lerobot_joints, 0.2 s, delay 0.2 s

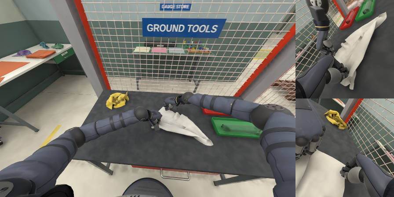R joints 78 32 -106 76 89 -27 -6, 624 -102 878, 2 2 -100, 66 75 3, 0, tips 15 47 123, 22 50 126, 7 48 126, -12 47 122, -28 49 110. L joints 43 25 -68 102 34 -61 25, 494 -20 876, 2 -2 -100, -71 70 -3, 0, tips 15 -50 123, 22 -56 127, 4 -49 126, -12 -47 121, -28 -49 109. Torso joints 764. Base. Head 5 45. Camera 132 7 1478, 70 6 -71, 9 -100 0
{"right_j1.pos": 77.9, "right_j2.pos": 32.2, "right_j3.pos": -106.0, "right_j4.pos": 75.8, "right_j5.pos": 88.7, "right_j6.pos": -27.1, "right_j7.pos": -5.6, "right_grip.pos": 0, "right_thumb_x.pos": 14.8, "right_thumb_y.pos": 47.2, "right_thumb_z.pos": 123.3, "right_index_x.pos": 21.9, "right_index_y.pos": 50.1, "right_index_z.pos": 125.6, "right_middle_x.pos": 6.8, "right_middle_y.pos": 47.5, "right_middle_z.pos": 125.9, "right_ring_x.pos": -12.2, "right_ring_y.pos": 47.3, "right_ring_z.pos": 121.8, "right_little_x.pos": -27.5, "right_little_y.pos": 49.2, "right_little_z.pos": 109.5, "left_j1.pos": 43.3, "left_j2.pos": 24.6, "left_j3.pos": -67.7, "left_j4.pos": 101.7, "left_j5.pos": 34.0, "left_j6.pos": -60.7, "left_j7.pos": 24.5, "left_grip.pos": 0, "left_thumb_x.pos": 14.9, "left_thumb_y.pos": -50.0, "left_thumb_z.pos": 123.1, "left_index_x.pos": 22.4, "left_index_y.pos": -56.1, "left_index_z.pos": 127.3, "left_middle_x.pos": 3.6, "left_middle_y.pos": -48.6, "left_middle_z.pos": 125.7, "left_ring_x.pos": -12.4, "left_ring_y.pos": -47.3, "left_ring_z.pos": 121.3, "left_little_x.pos": -28.0, "left_little_y.pos": -49.4, "left_little_z.pos": 109.2, "t1.pos": 764.2, "forward.pos": 0.0, "left.pos": 0.0, "turn_left.pos": 0.0, "pan.pos": 5.0, "tilt.pos": 45.0}

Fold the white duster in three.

{"right_j1.pos": 81.1, "right_j2.pos": 34.3, "right_j3.pos": -107.7, "right_j4.pos": 80.2, "right_j5.pos": 85.0, "right_j6.pos": -27.0, "right_j7.pos": 1.6, "right_grip.pos": 0, "right_thumb_x.pos": 14.8, "right_thumb_y.pos": 45.2, "right_thumb_z.pos": 123.3, "right_index_x.pos": 20.9, "right_index_y.pos": 49.2, "right_index_z.pos": 124.7, "right_middle_x.pos": 3.8, "right_middle_y.pos": 49.5, "right_middle_z.pos": 124.9, "right_ring_x.pos": -12.2, "right_ring_y.pos": 51.3, "right_ring_z.pos": 121.8, "right_little_x.pos": -27.5, "right_little_y.pos": 53.2, "right_little_z.pos": 109.5, "left_j1.pos": 45.9, "left_j2.pos": 26.1, "left_j3.pos": -66.9, "left_j4.pos": 103.1, "left_j5.pos": 39.4, "left_j6.pos": -61.5, "left_j7.pos": 20.5, "left_grip.pos": 0, "left_thumb_x.pos": 18.8, "left_thumb_y.pos": -78.4, "left_thumb_z.pos": 106.3, "left_index_x.pos": 18.4, "left_index_y.pos": -30.4, "left_index_z.pos": 115.1, "left_middle_x.pos": 4.7, "left_middle_y.pos": -38.7, "left_middle_z.pos": 119.3, "left_ring_x.pos": -12.4, "left_ring_y.pos": -47.2, "left_ring_z.pos": 121.3, "left_little_x.pos": -28.0, "left_little_y.pos": -49.3, "left_little_z.pos": 109.2, "t1.pos": 764.0, "forward.pos": 0.0, "left.pos": 0.0, "turn_left.pos": 0.0, "pan.pos": 4.9, "tilt.pos": 45.0}
